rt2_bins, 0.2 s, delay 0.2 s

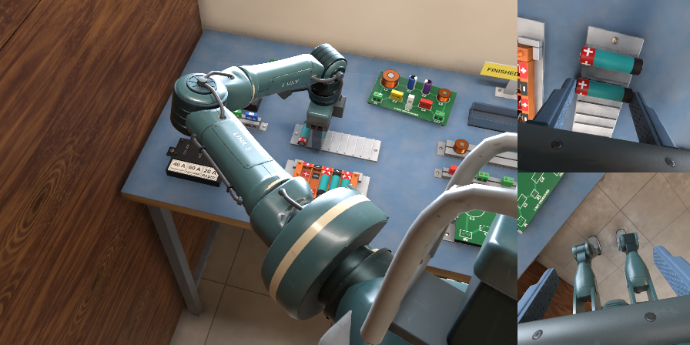R 350 -39 1080, 0 0 -100, 0 -100 0, 110. L 375 525 882, 1 1 -100, 85 53 1, 64. Base. Camera -206 15 1827, 35 45 -82, 76 -65 -4

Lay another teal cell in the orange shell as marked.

0 128 128 128 128 128 128 0 108 112 139 128 128 128 136 128 128 128
